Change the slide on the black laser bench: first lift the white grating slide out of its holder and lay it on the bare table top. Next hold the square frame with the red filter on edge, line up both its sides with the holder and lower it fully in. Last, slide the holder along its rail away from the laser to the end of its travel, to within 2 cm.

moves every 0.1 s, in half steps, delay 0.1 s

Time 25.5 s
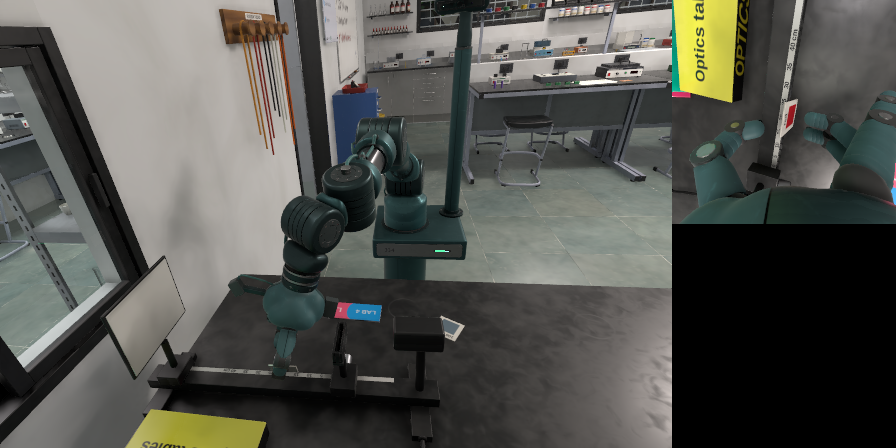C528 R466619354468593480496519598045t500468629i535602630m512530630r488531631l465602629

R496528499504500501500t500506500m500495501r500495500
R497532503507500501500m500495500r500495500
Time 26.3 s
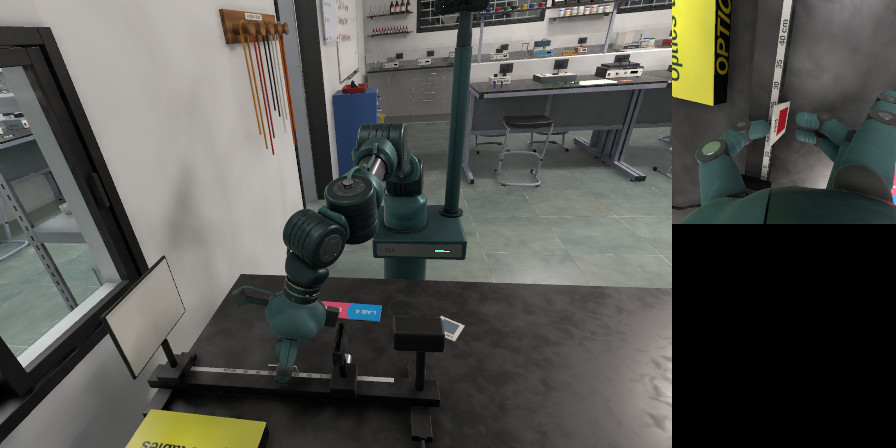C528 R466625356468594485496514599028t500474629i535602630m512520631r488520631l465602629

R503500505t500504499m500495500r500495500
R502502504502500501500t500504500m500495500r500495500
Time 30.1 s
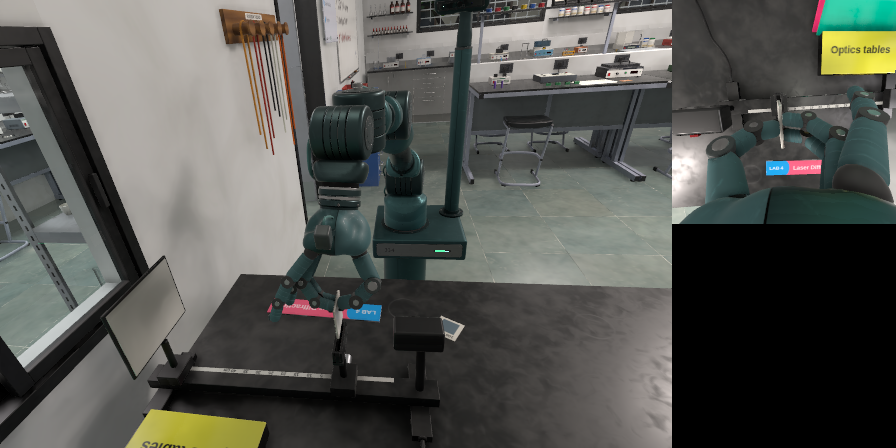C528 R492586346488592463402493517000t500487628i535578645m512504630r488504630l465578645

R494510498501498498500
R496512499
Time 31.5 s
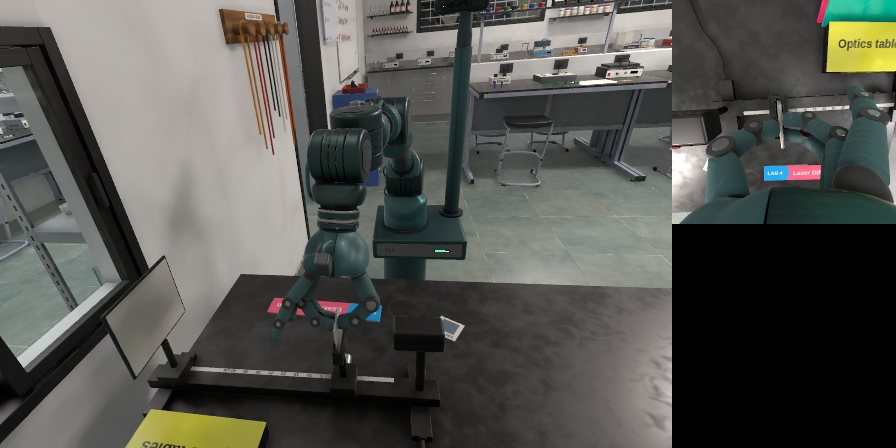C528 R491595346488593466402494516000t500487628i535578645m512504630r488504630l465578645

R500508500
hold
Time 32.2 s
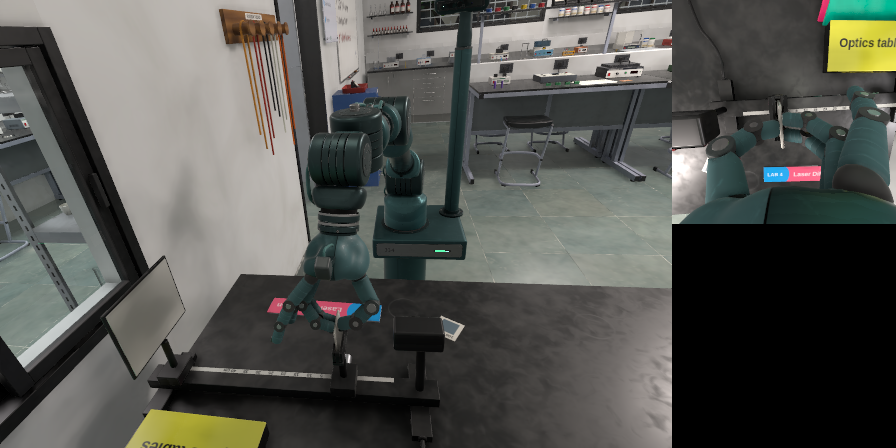C528 R491596346488593466402494516002t500486629i535578645m512506631r488506630l465578645

Rt500499500m500501500r500501500
Rt500499500m500501500r500501500
Rt500497500m500502500r500502500
Rt500493500i500506497m500508500r500507500l500506497
Rt500490501i500514492m500512500r500511500l500514492
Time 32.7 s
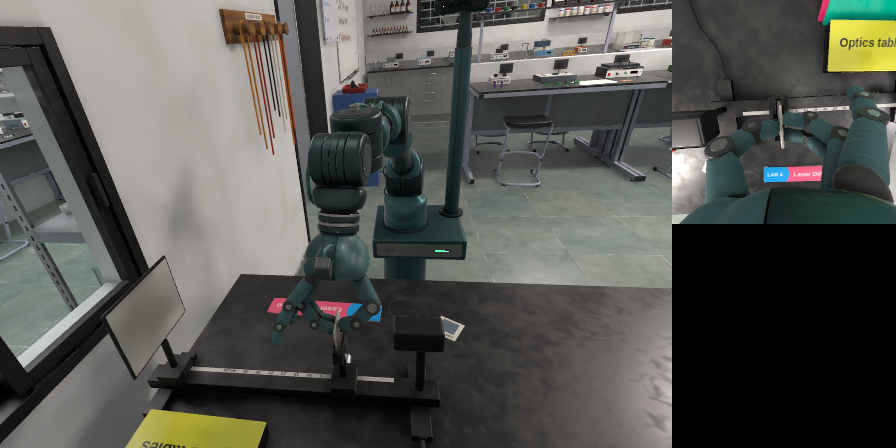C528 R491596346488593466402494516004t500485629i535578645m512507631r488507630l465578645

Rt500489500i500514492m500514500r500513500l500514492
Rt500491501i500513491m500511500r500511500l500513491
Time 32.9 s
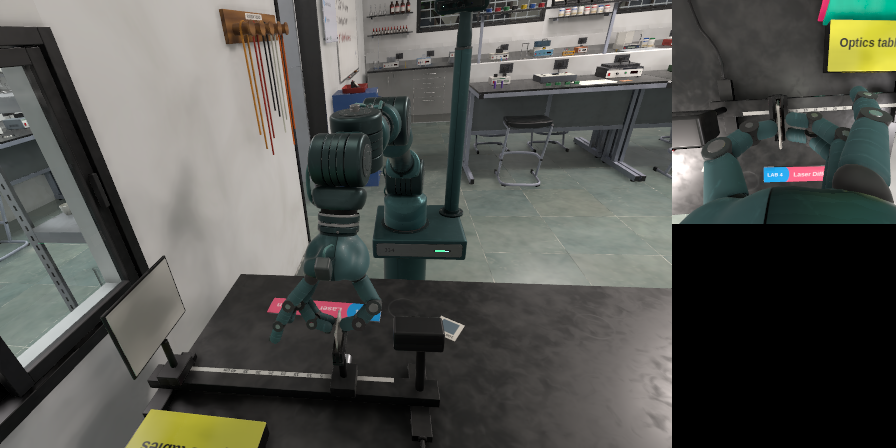C528 R491596346488593466402494516012t500481629i535583643m512512631r488511630l465583643

Ri500511492l500512491
Rt500498500i500509493r500504500l500510492
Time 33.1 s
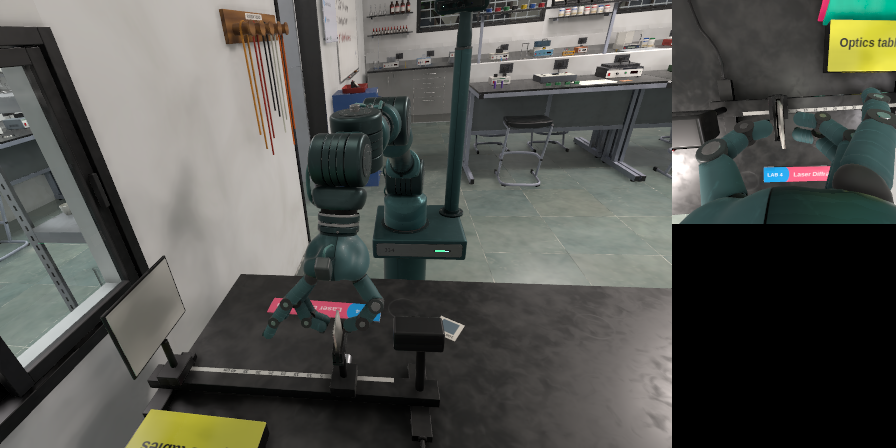C528 R491596346488593466402494516025t500476629i535592637m512520631r488519630l465592638

Rt500500499i500507494
Ri500504497l500504497
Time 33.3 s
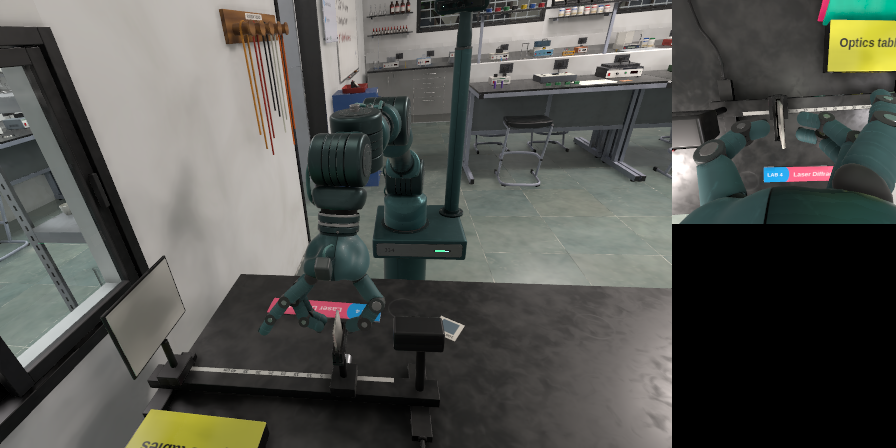C528 R491596346488593466402494516030t500474629i535598633m512522631r488522630l465599632

hold
hold
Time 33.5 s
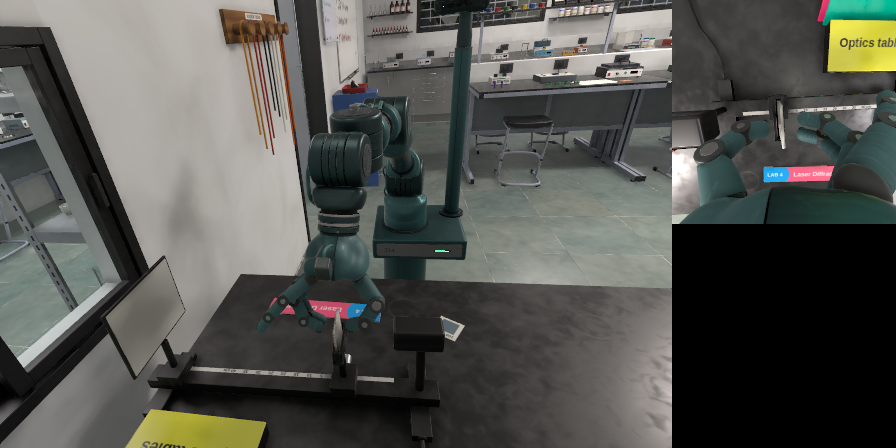C528 R491596346488593466402494516030t500474628i535602629m512523631r488523630l465603629

R503504497500498497500i500501500
R505510497499496494500
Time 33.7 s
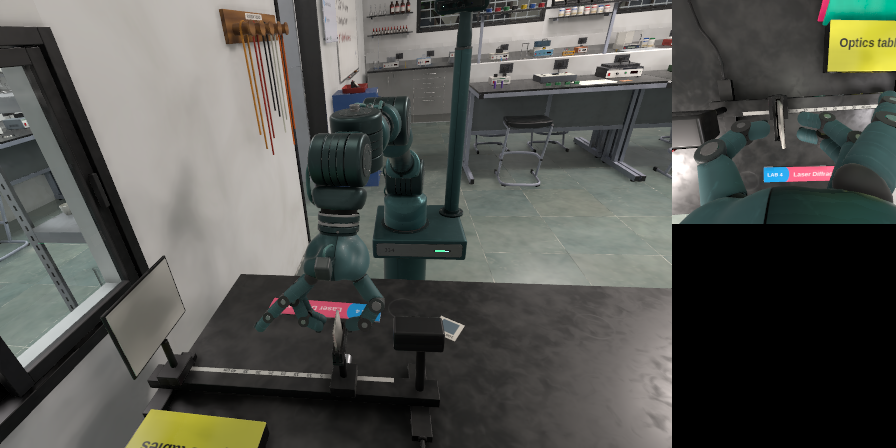C528 R491596345489593466401494516030t500474628i535603629m512523631r488523630l465603629

R505524497499496492500
R505532497499496489500
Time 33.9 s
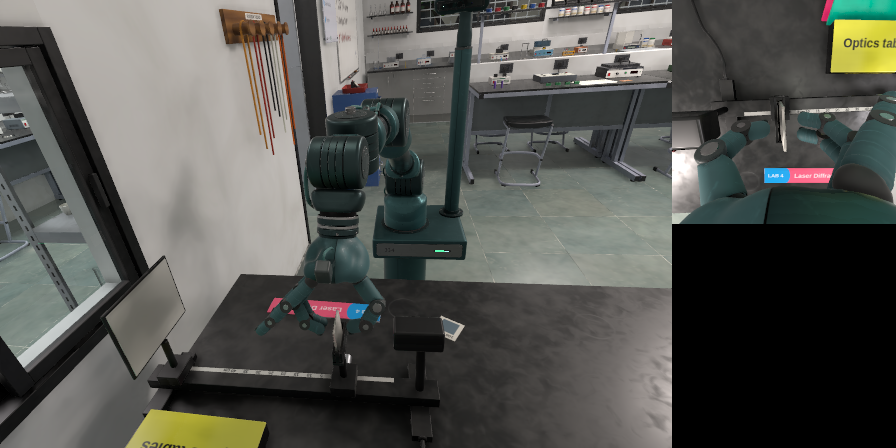C528 R492597345491594466401496515030t500474628i535602629m512523631r488523630l465603629

R497534497
R487526500i500502498
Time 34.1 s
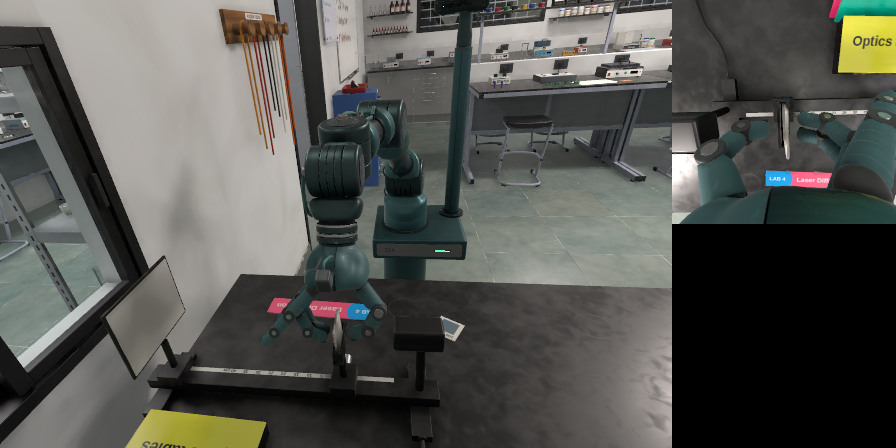C528 R492601345495594466401500514030t500474628i535601631m512523631r488523630l465603629

R475516502498498499500
R459508505496498499500
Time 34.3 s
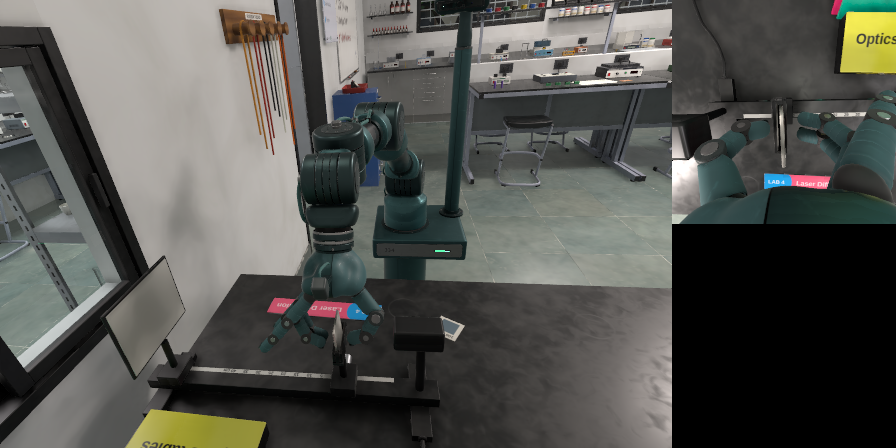C528 R490603345496594465401500513030t500474628i535601631m512523631r488523630l465603629

R444502508492500501500
R434502510490500502500
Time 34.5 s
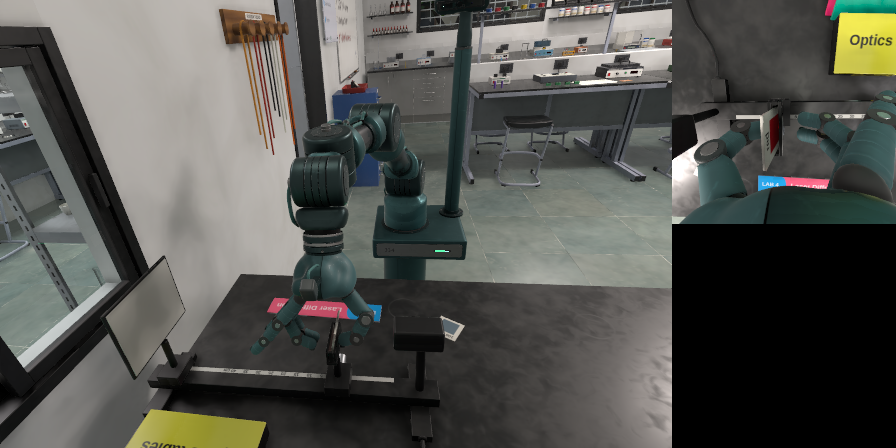C528 R487603345496593464401501513031t500474628i535601631m512523631r488523630l465603629

R429502511490500502500t500501501
R427502510489500501500
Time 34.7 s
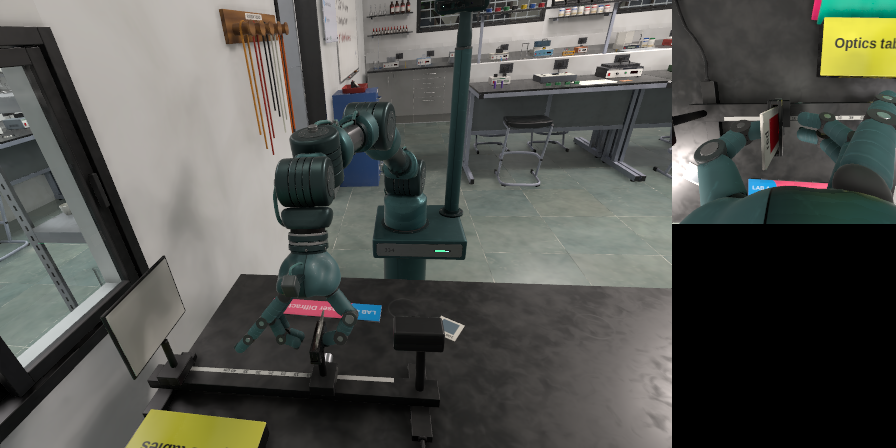C528 R478603346495592460401500513031t500474628i535601631m512523631r488523630l465603629

R427500510489500501500
R429500511489500501500
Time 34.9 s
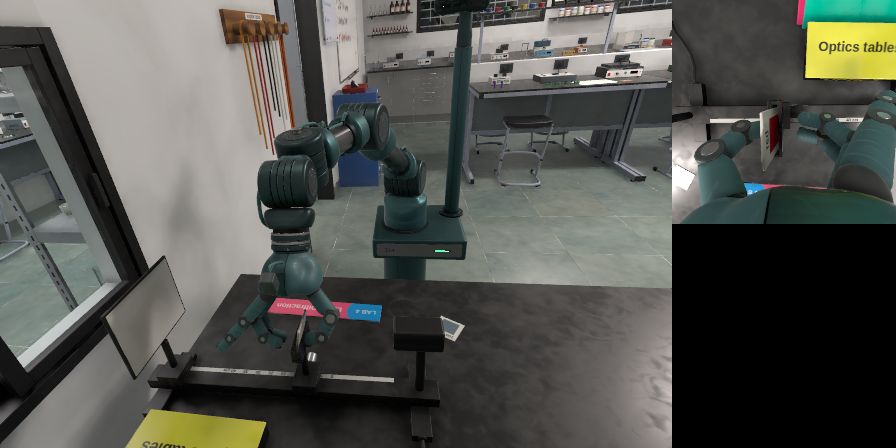C528 R473603347495590457401500513031t500474629i535601631m512523631r488523630l465603629

R430500509489500501500
R431500511489500501500
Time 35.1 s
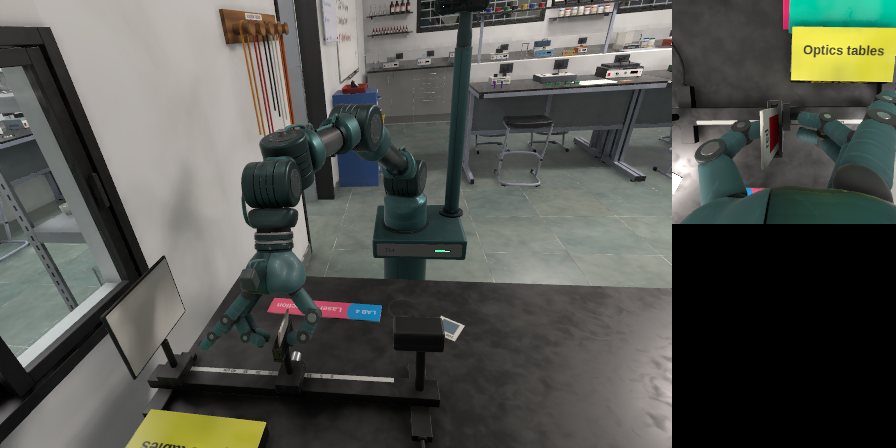C528 R464603348495588453401500513031t500474629i535601631m512523631r488523630l465603629

R440500507490500502500t500502500
R451500506493502502500
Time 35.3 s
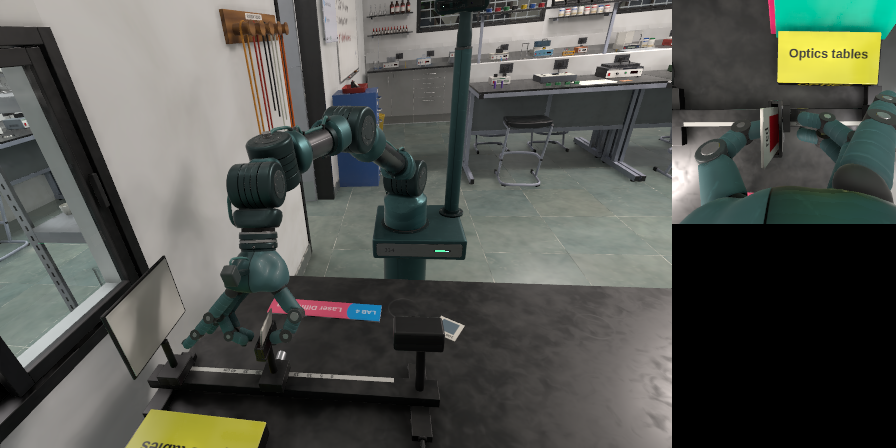C528 R460603349494587451401501513031t500474629i535601631m512523631r488523630l465603629

R465502505494500501500t500502499
R476500504
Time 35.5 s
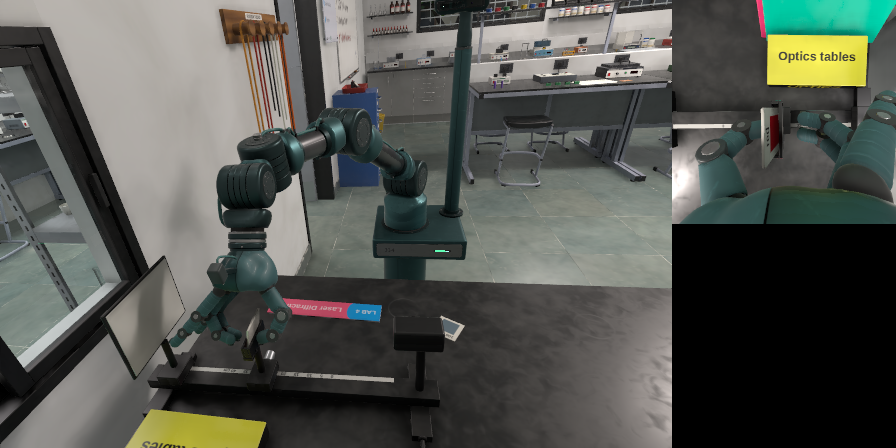C528 R455603349494586449401500513030t500475629i535601631m512523631r488523630l465603629

R486500501497500500500
R496500499
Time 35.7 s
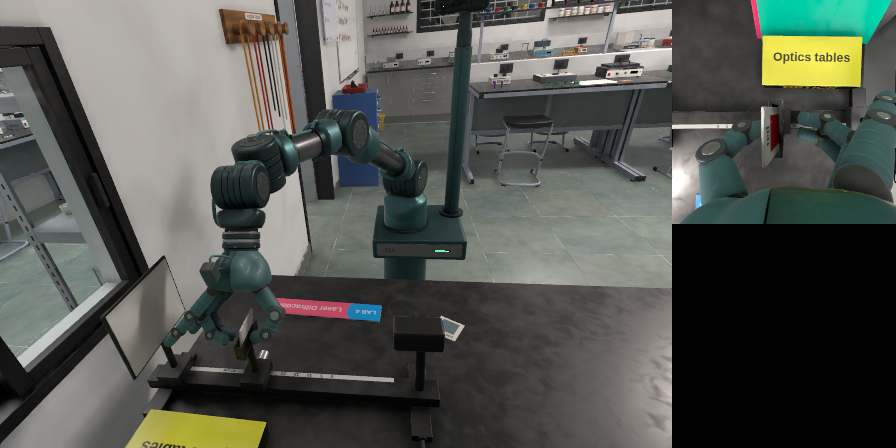C528 R453603349494585448401500513030t500475629i535601631m512523631r488523630l465603629

hold
hold
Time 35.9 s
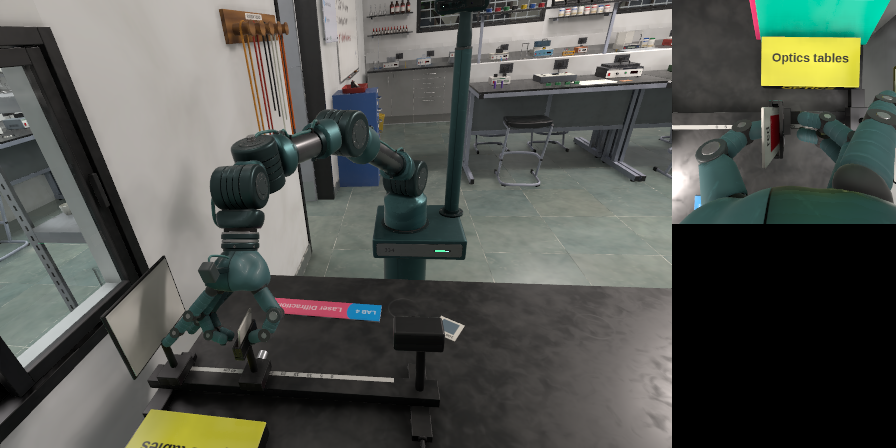C528 R453603349493585448401500513030t500475628i535601631m512523631r488523630l465603629

hold
R496500502
R492500501
R487500503
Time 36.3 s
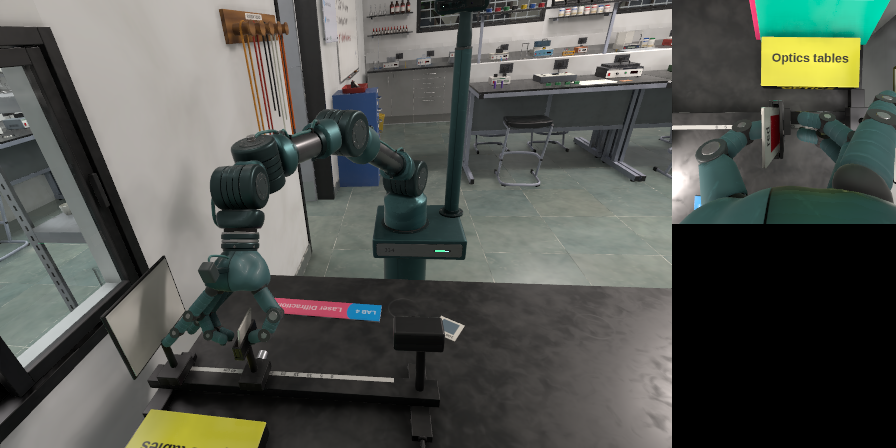C528 R452603350493585448401500513030t500475628i535601631m512523631r488523630l465603629

R486500501
R485500503
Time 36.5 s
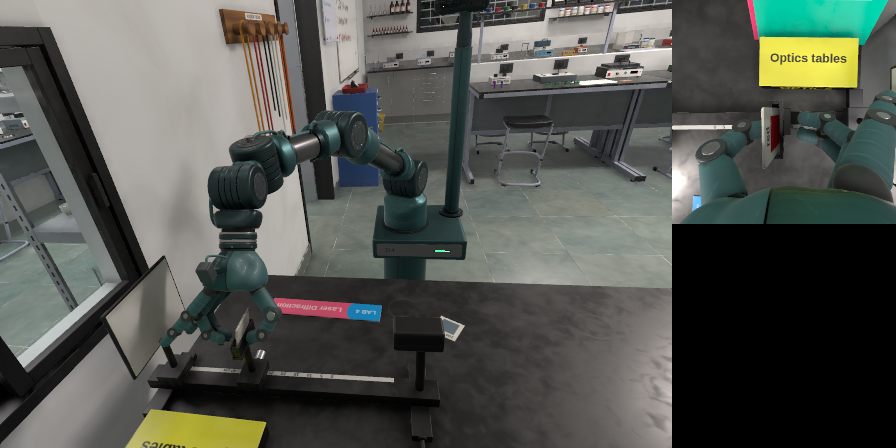C528 R452603350493585448401500513030t500475628i535601631m512523631r488523630l465603629

R486500501
R502500501t500501499
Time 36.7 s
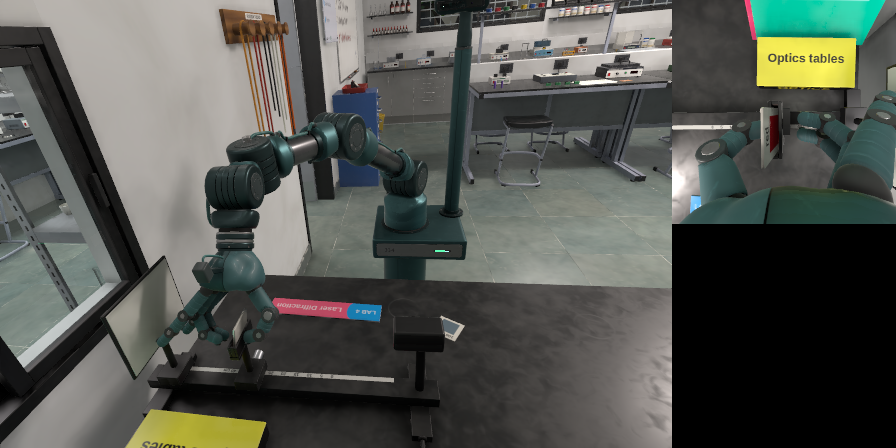C528 R450603350494585448401500513030t500474629i535601631m512523631r488523630l465603629

hold
Rt500504499
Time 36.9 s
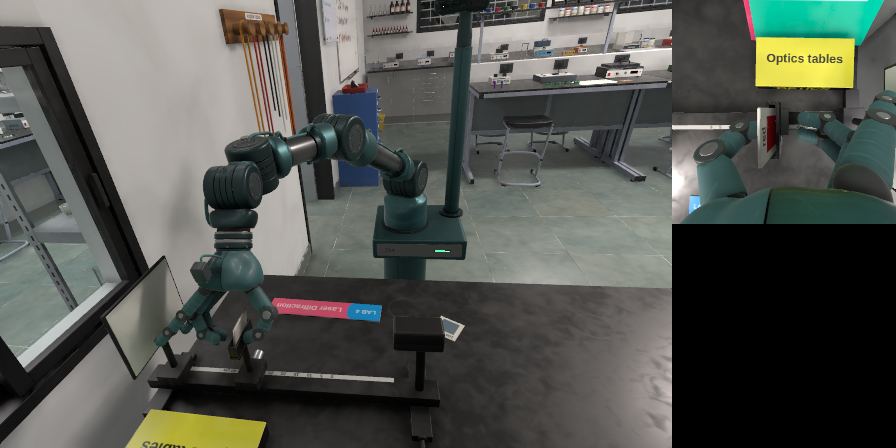C528 R450603350493585448401500513032t500473629i535601631m512523631r488523630l465603629

R498502499t500502499
Rt500502500
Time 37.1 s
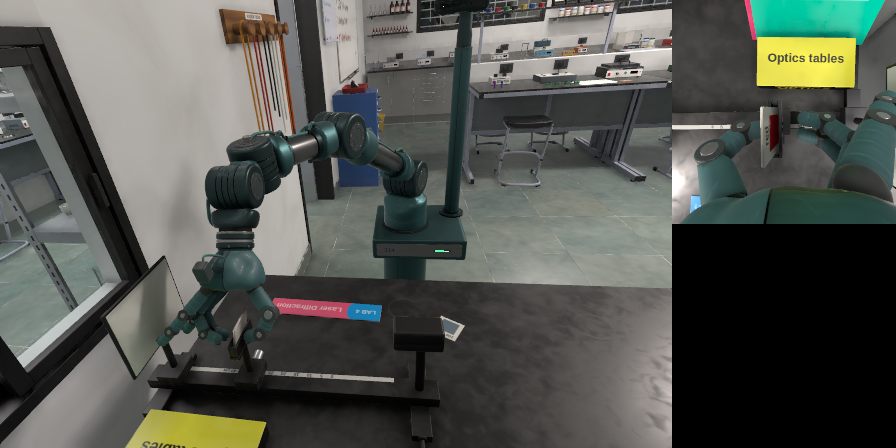C528 R451603350493585448401500513031t500474628i535601631m512523631r488523630l465603629

hold
R502500501
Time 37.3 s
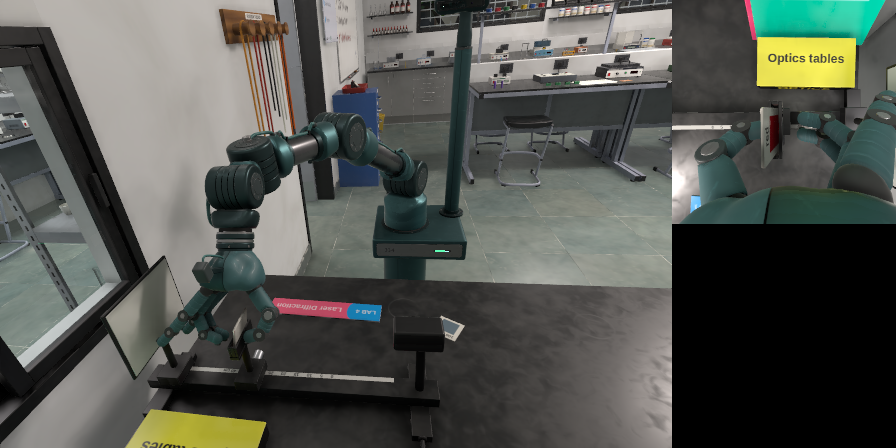C528 R451603350493585448401500513030t500474628i535601631m512523631r488523630l465603629

R507498501
R515490504
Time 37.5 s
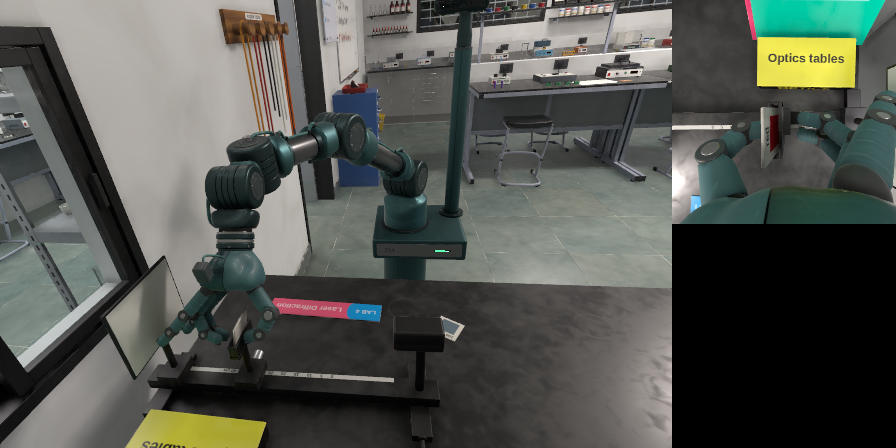C528 R451603350493585448401500513030t500475628i535601631m512523631r488523630l465603629

R517472514
R518450528t500499500
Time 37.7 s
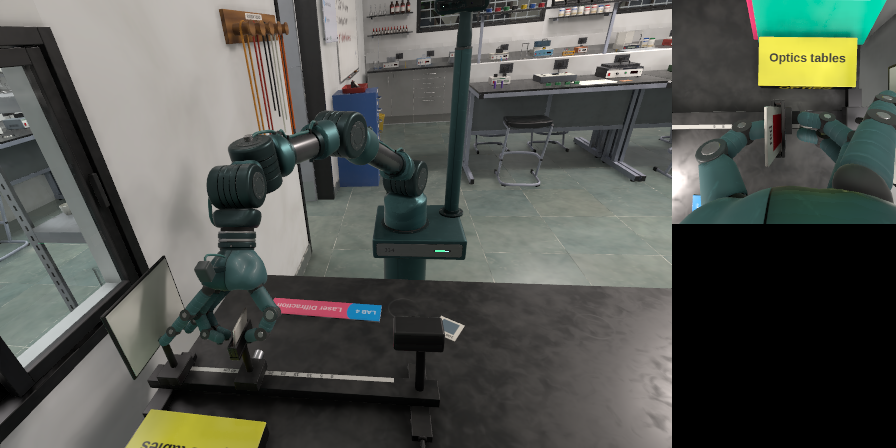C528 R452603350493585448401500513029t500475628i535601631m512523631r488523630l465603629

R515434541t500499500
R515420551
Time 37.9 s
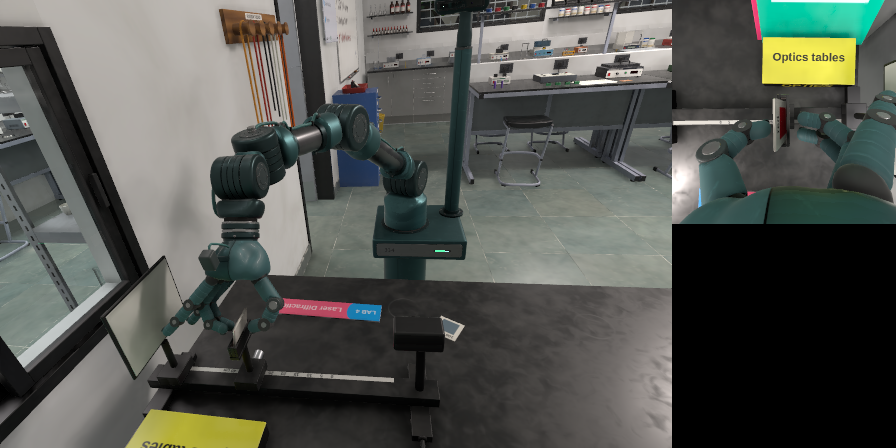C528 R454597353493585448401500513029t500475628i535601631m512523631r488523630l465603629

R519410562
R524410564
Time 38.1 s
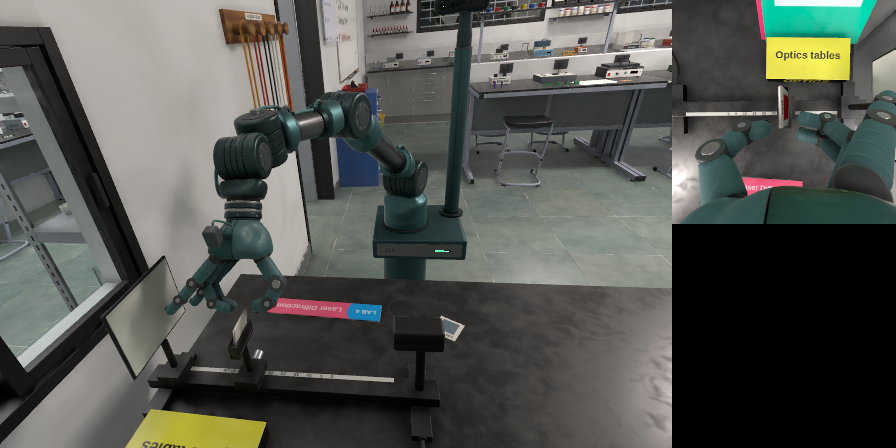C528 R455591357493585448401500513030t500475628i535601631m512523631r488523630l465603629

R524424556
R518444541
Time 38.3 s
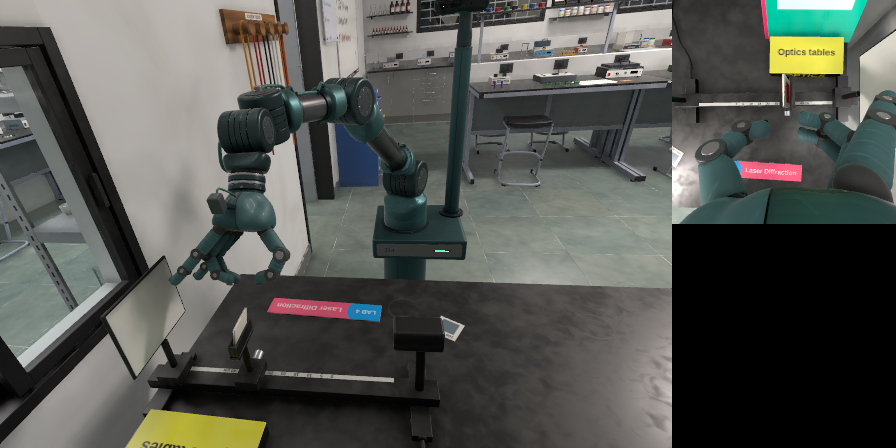C528 R457582364493585447401500513030t500475628i535601631m512523631r488523630l465603629

R509472520
R504490508
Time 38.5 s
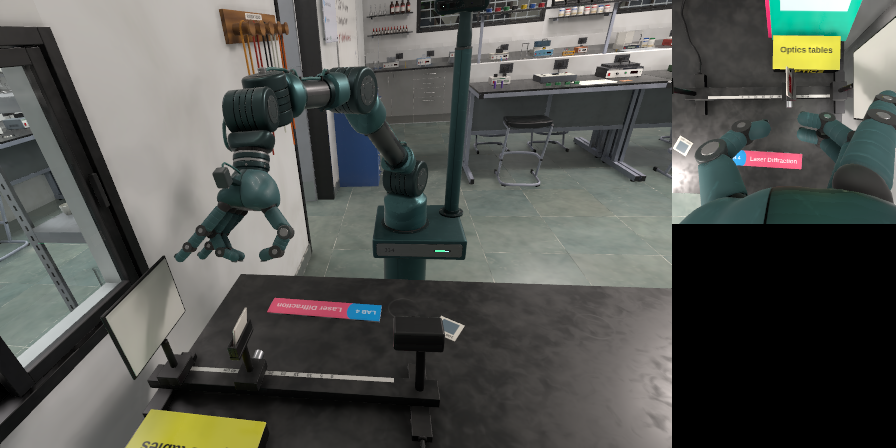C528 R459575369493585447401500513030t500475628i535601631m512523631r488523630l465603629

hold
hold
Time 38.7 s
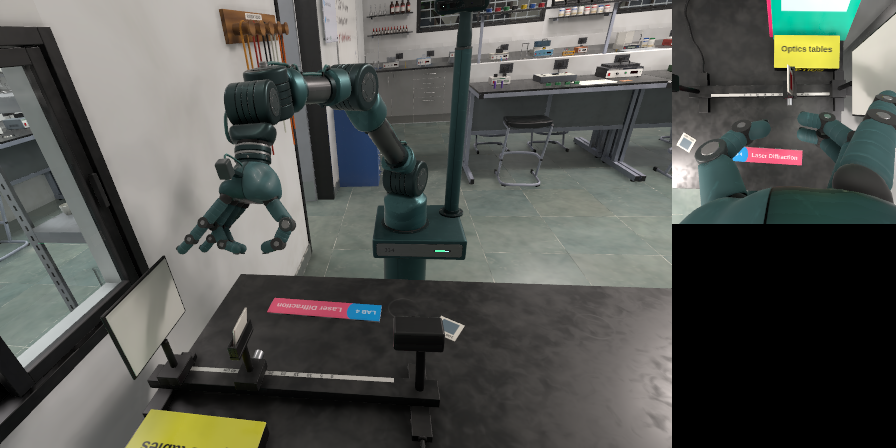C528 R459575369493585448401500513030t500475628i535601631m512523631r488523630l465603629

hold
hold
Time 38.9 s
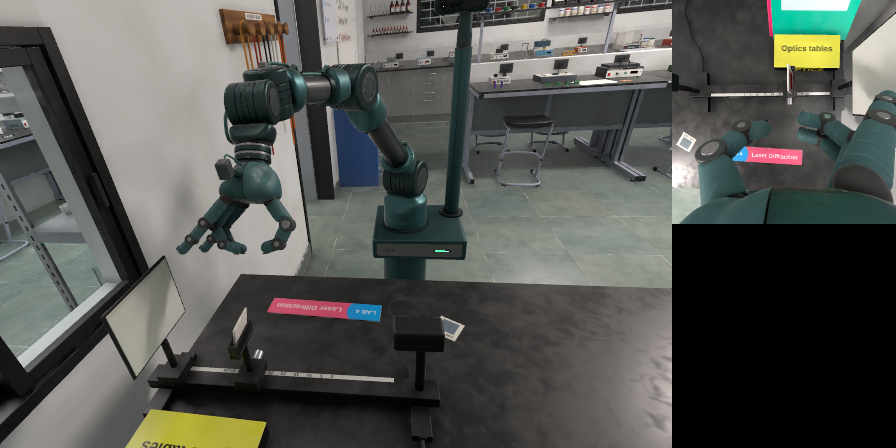C528 R459575369493585448401500513030t500475628i535601631m512523631r488523630l465603629

hold
hold
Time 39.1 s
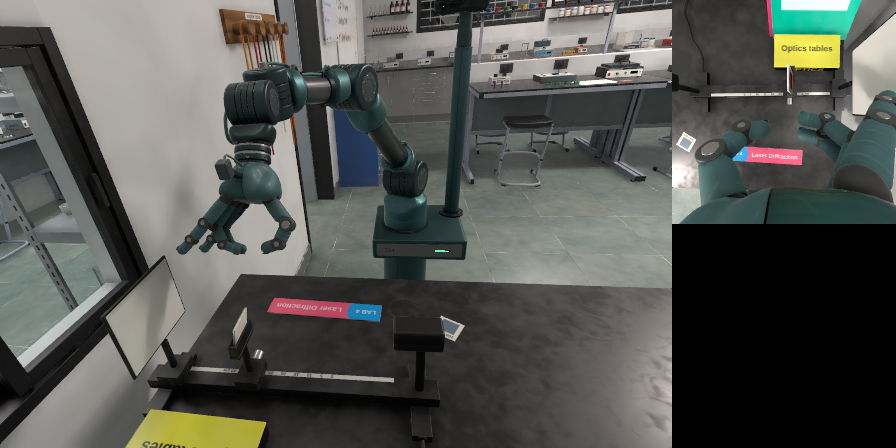C528 R459575369493585448401500513030t500475628i535601631m512523631r488523630l465603629

hold
hold
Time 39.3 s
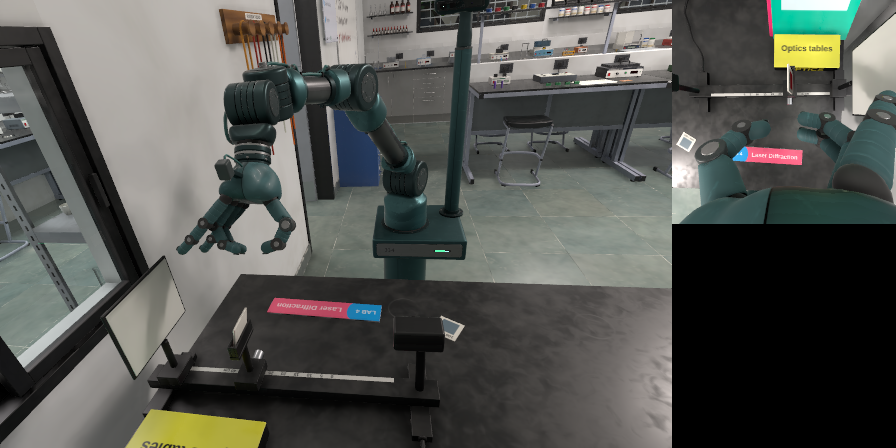C528 R459575369493585448401500513030t500475628i535601631m512523631r488523630l465603629

done
